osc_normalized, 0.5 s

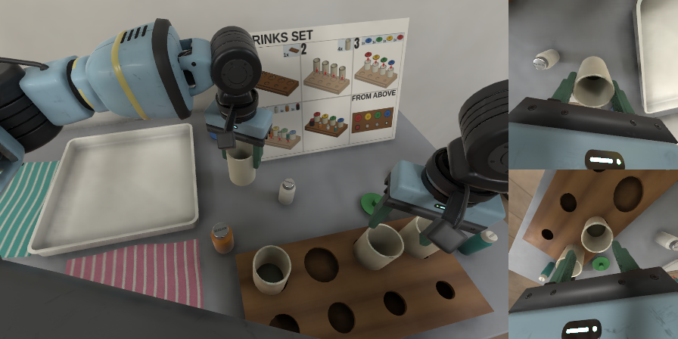R 397 -178 133, -1 0 -100, 18 98 0, 67. L 509 111 110, 1 0 -100, 17 98 0, 60. Base. Head 12 52. Camera 193 16 488, 60 13 -79, 21 -98 0

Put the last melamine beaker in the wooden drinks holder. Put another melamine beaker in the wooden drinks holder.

[0.338, -0.468, 0.021, -0.009, 0.005, -0.091, -0.07, -0.146, -0.169, 0.244, -0.001, -0.014, -0.039, -0.01, 0.000, 0.000, 0.000, 0.000, 0.000]
